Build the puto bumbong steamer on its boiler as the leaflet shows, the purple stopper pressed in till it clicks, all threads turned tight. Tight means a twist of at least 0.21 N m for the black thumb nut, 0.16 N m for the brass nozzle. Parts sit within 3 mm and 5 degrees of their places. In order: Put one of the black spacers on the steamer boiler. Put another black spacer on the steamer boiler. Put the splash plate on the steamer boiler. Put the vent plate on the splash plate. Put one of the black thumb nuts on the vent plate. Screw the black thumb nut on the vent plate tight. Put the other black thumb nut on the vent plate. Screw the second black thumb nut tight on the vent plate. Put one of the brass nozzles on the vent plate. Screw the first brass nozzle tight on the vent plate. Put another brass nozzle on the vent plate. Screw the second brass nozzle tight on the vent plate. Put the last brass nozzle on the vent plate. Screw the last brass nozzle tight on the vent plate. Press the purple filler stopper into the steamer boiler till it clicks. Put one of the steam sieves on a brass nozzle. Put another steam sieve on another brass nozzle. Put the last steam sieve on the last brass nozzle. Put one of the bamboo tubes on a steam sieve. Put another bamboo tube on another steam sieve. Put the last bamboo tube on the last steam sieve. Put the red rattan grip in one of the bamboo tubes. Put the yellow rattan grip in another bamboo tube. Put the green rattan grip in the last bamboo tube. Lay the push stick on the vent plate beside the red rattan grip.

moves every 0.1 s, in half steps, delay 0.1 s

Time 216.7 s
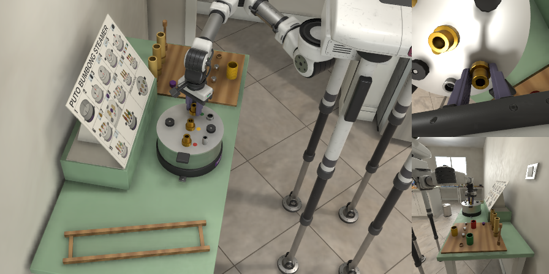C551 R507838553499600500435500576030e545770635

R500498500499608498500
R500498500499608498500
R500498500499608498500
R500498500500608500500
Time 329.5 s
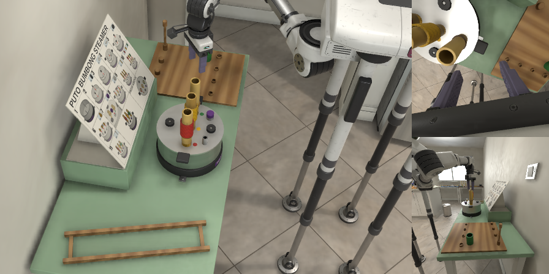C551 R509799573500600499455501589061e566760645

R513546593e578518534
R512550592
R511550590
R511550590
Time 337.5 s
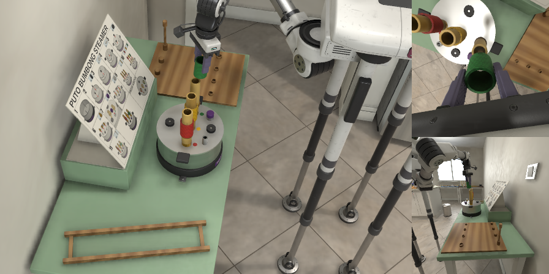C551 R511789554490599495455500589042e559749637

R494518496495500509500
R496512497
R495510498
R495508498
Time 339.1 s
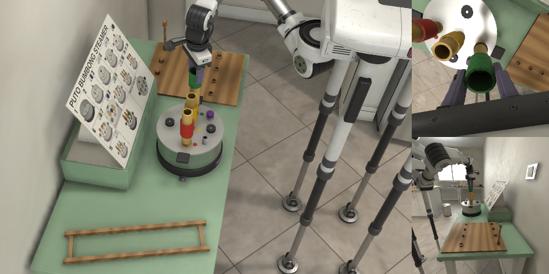C551 R508797553499600500455500589042e552749632

R500522500499500498500
R500544500
R500558500
R500562500
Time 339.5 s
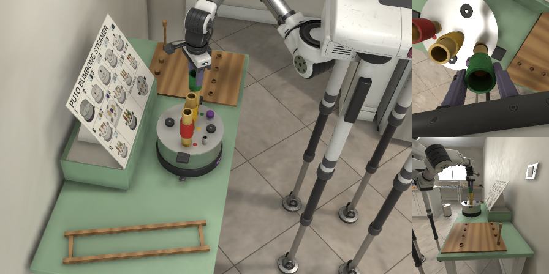C551 R507803553500600499455501590042e551752633

R500562500
R500560500
R500546500
R502530499500500500519
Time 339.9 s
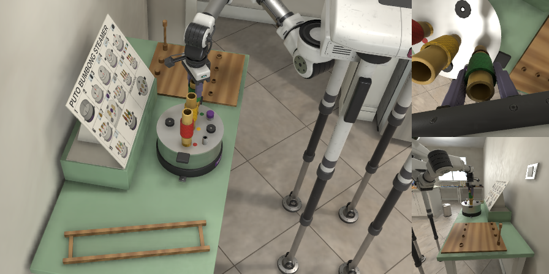C551 R507816553500600500455500590042e549757634

R502514499
hold
R498502501
hold
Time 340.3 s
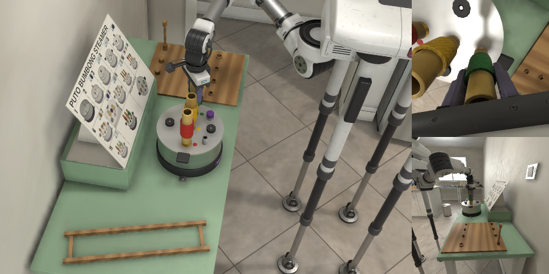C551 R508819553500600500455500590050e549758634

hold
hold
hold
R500476500
R500450500
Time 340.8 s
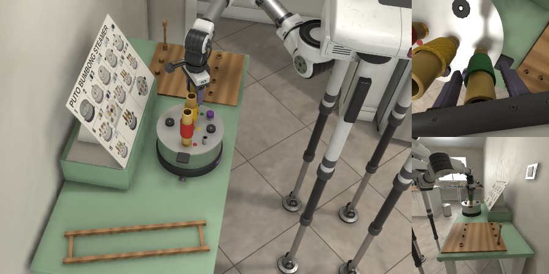C551 R507819553500600499455501590061e549757634

R500434500
R501428502
R498428505e509476496
R497436512500498500475e507484497
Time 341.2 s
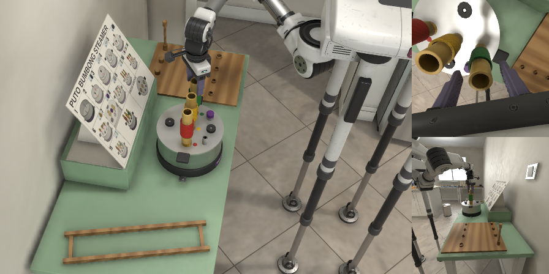C551 R507804553500600499455500589061e551751633

R489458534
R483482559502496499500
R478500581500492500500
R474506596500490500500
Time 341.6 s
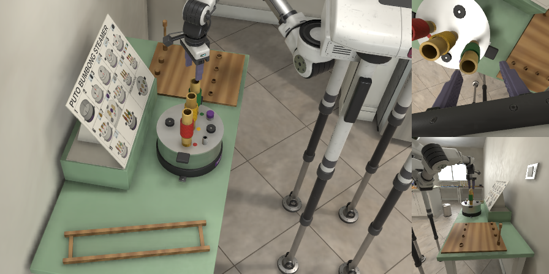C551 R505796562500600500453500588053e557753638

R472514601500492500500
R473520599500492500500
R473524599503492501500
R473524599503490501500
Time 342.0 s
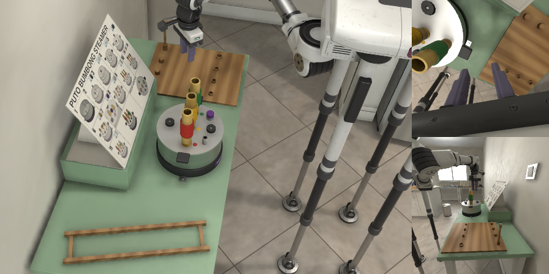C551 R499800584500600499447501585036e566760645

R474526596500490500500
R474526596500492500500e535500514
R473526599500492500500e531492510
R473524599501492502500
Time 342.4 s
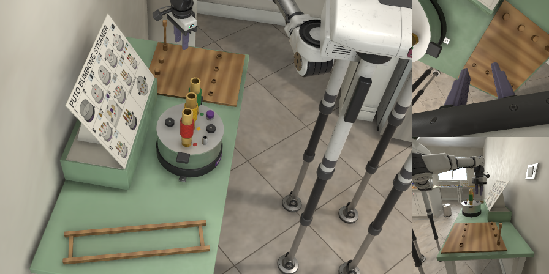C551 R494805605500600499442501581036e573762649

R473526599501492502500
R473524599502492499500
R473524599502490499500
R472524597501490502500
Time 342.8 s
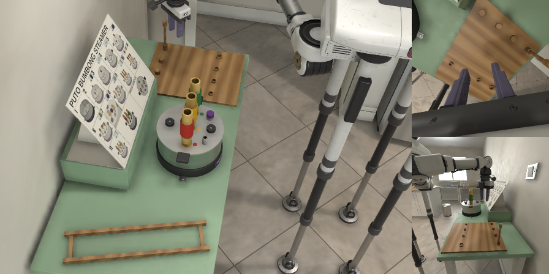C551 R488811627501600499436501577036e574766650

R472526597501492502500
R472526597501492502500
R472524597500492500500
R473526594500492500500
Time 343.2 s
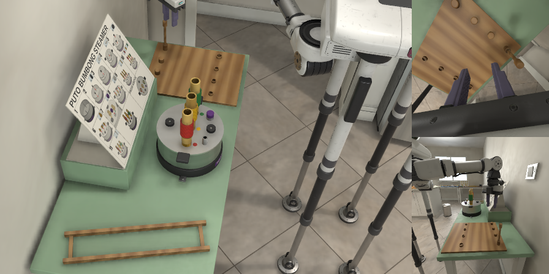C551 R482816648500600499431501573036e571770650

R475528583503492501500
R480530567503494501500
R486528537
R494526516501498502500
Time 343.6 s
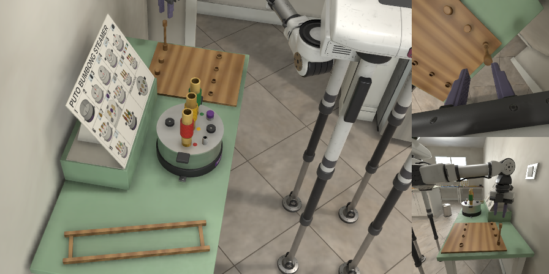C551 R478822665500600499428501569036e566774649

R496516502
hold
hold
hold
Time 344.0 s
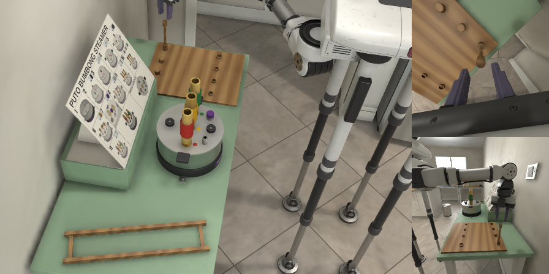C551 R478825665500600500427500569036e566775649

hold
R500516500
R498534501502500499500
R498546501
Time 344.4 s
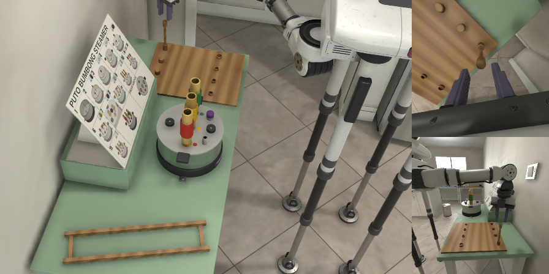C551 R478828666500600500428500569036e566776649

R499548498
R500538500
R500524500
R500512500
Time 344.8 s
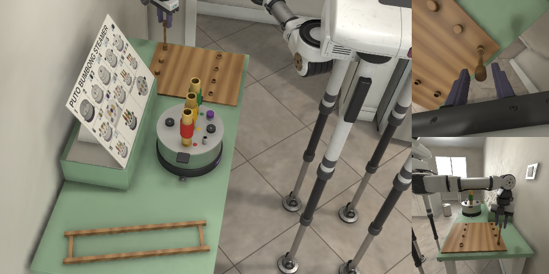C551 R477837665500600500427500569036e567780649

hold
hold
R500500500500500500464
hold
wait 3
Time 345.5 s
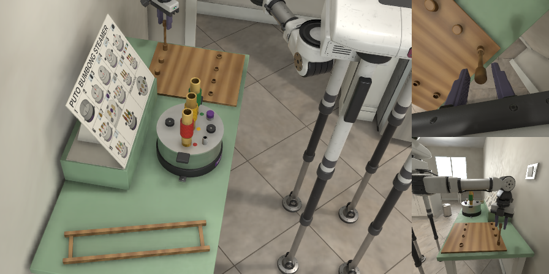C551 R477837665500600500427500569023e567781649

hold
hold
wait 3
R500474500
R502450499
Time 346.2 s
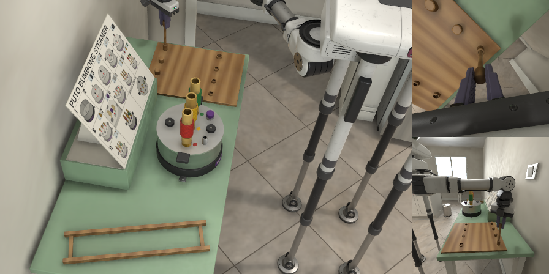C551 R477837665500600500427500569016e567780649

R507440490
R514444478
R532458454
R548474433
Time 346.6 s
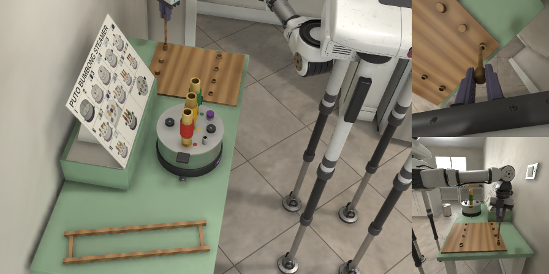C551 R480825662500600501427499569016e571774650

R557482418
R559482413
R555480410e544492510
R554478408e536492507
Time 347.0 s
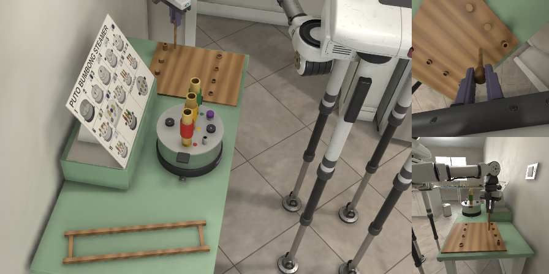C551 R491820645500600501427499569016e582771653

R552476407e529490504
R547474407
R545474406
R544474405
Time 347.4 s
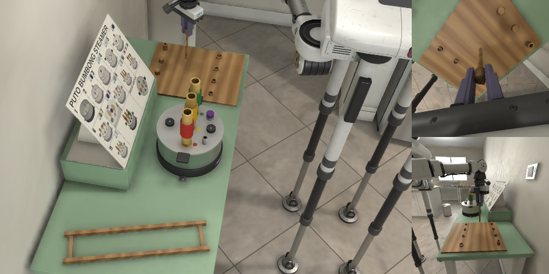C551 R502815625500600501427499569016e587768654

R541474404
R537474403
R533474401
R530472400
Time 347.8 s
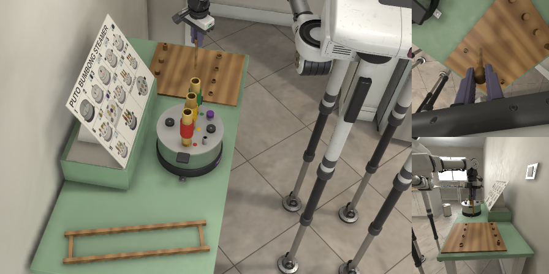C551 R510809604500600501427499569016e585762652

R528472399
R526474400
R523474399
R521472398
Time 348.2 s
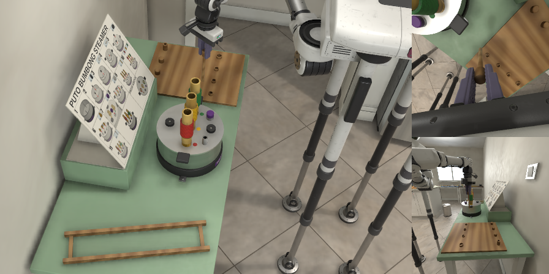C551 R516803583500600501427499569016e576754647

R516474398
R514474398e428478459
R512476397e414494452
R509478396e406504445
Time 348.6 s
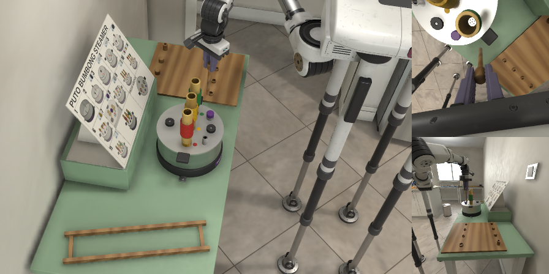C551 R520798560500600501427499569016e560749638

R504480395e407500433
R500480396e416490424
R496480398e417498417
R496480401e428498417
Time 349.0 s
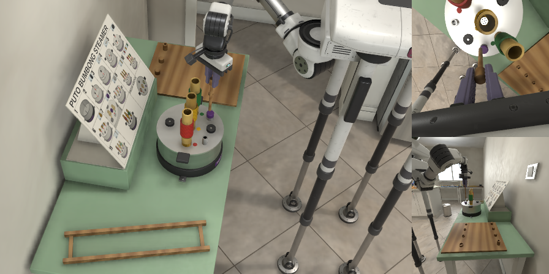C551 R520793538500600501427500569016e541748622

R497488413e449488424
R499496432e468484440
R498508459
R498520481498500501500
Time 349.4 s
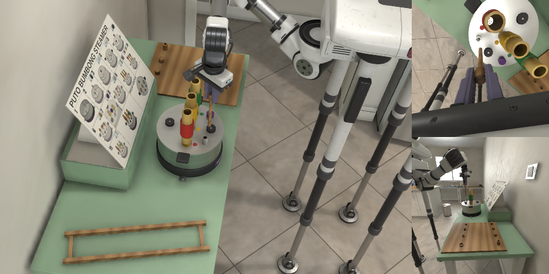C551 R520791521500600501427500569016e532746609

R499516494
hold
hold
hold
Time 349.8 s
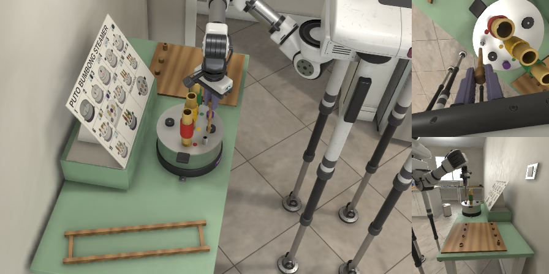C551 R520794519500600500427500569016e532747608

hold
R492516502
R484530503
R486532502
R492526502
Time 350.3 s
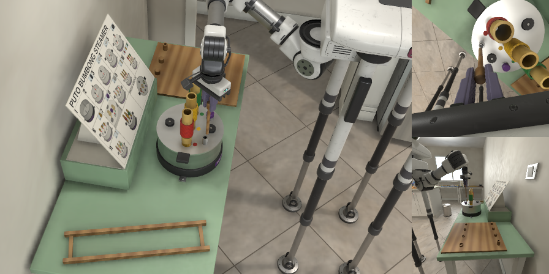C551 R517798520500600500427500569016e531749609

R498520501500500500500
R500518500
R500516500
R500514500
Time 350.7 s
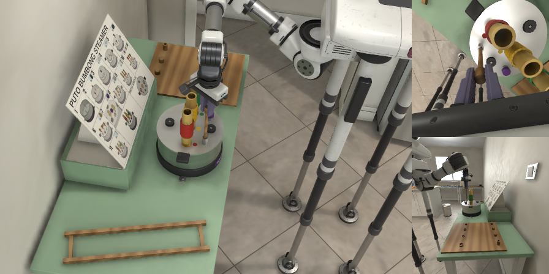C551 R517802520500600500427500569016e530751609

hold
R500502500
hold
hold
R500512500
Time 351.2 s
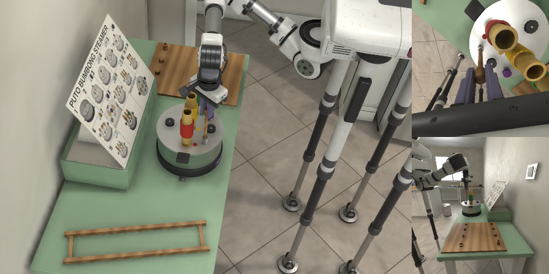C551 R517804520500600500427500569016e530751609

R500526500
R500526500
R500518500500500500520
R500510500
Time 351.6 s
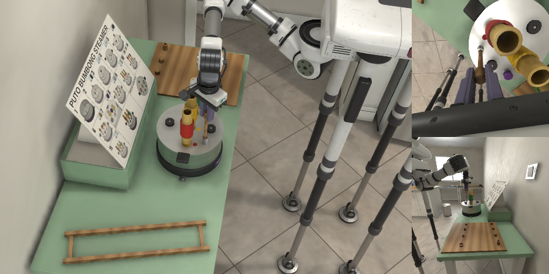C551 R517808520500600500427500569016e529753610

hold
hold
hold
hold
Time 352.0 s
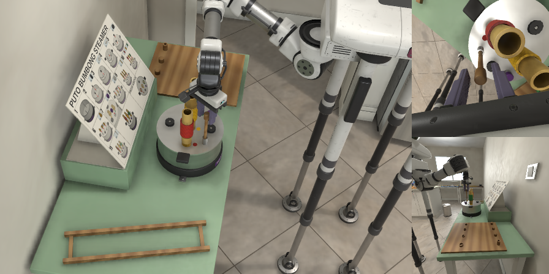C551 R517809520500600500427500569036e529753609

hold
hold
hold
R500478500
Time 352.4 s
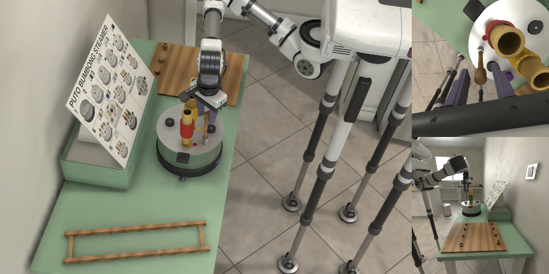C551 R517809520500600500427500569036e529753609

R500456500
R504444500
R513442500500500500534
R532452498e504490498
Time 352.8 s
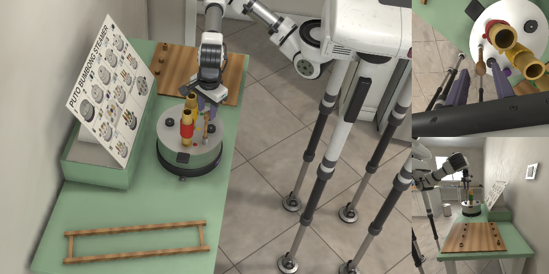C551 R518800520500600500427500569036e531748609

R554468497e492512497
R573480497e494510496
R582484497e503492496
R585484498
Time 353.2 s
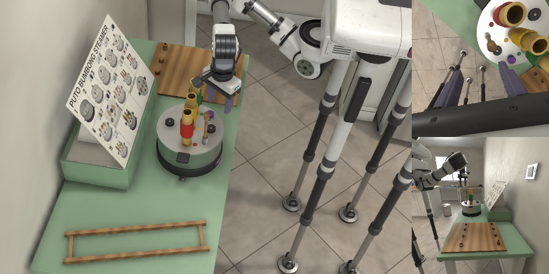C551 R530793519500600500427500569070e531749609

R584484496
R575486496e489500481
R565490496e479514479
R546494499e488506484
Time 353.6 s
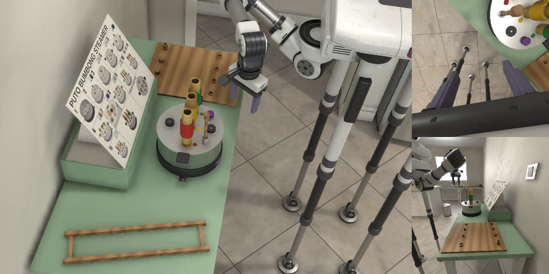C551 R547789518500600500427500569070e530747606

R529496500
R515496500
hold
hold
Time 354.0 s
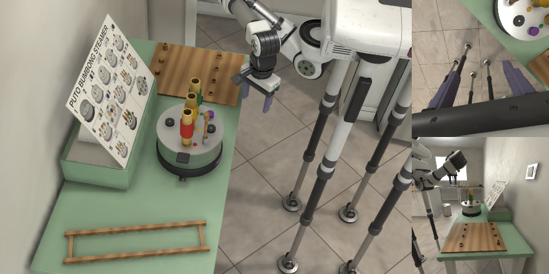C551 R553789518500600500427500569070e530746604

hold
hold
hold
hold
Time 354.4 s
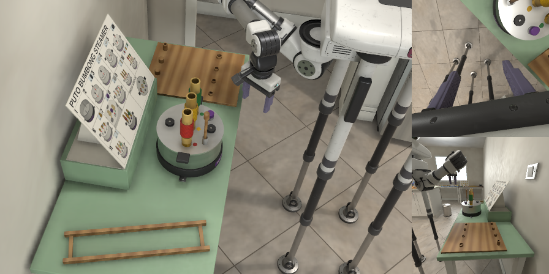C551 R553789518501600500427501569070e530746604

hold
hold
hold
hold
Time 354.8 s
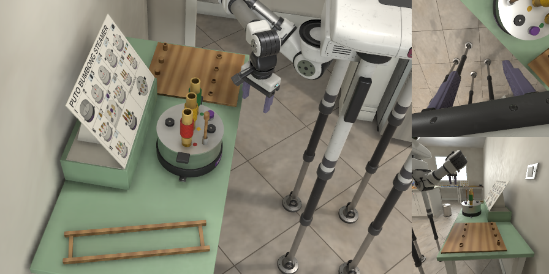C551 R553789518501600500427501569070e530746604

done
